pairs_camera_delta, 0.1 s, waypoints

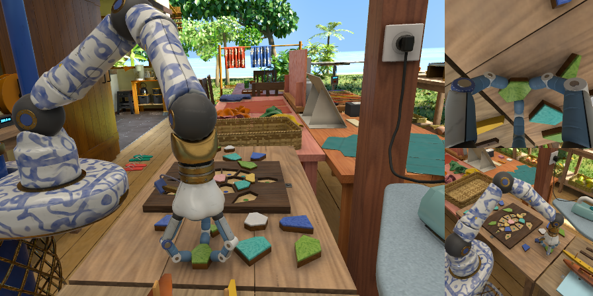R -35 192 555, 4 96 28, 90 -16 40, 38, tips 0 -28 133, 23 13 132, -23 14 132. Base. Camera 348, -4 -96 -28

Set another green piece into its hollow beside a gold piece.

position x=-1 y=-32 z=+1 rotation rx=+0.0 ry=-0.6 rz=-0.1 grip=-14 thumb thumb_x=+0 thumb_y=+4 thumb_z=-2 index index_x=-5 index_y=-3 index_z=-2 middle middle_x=+6 middle_y=-4 middle_z=-3 | base forward=+0 left=+0 turn_left=+0.0
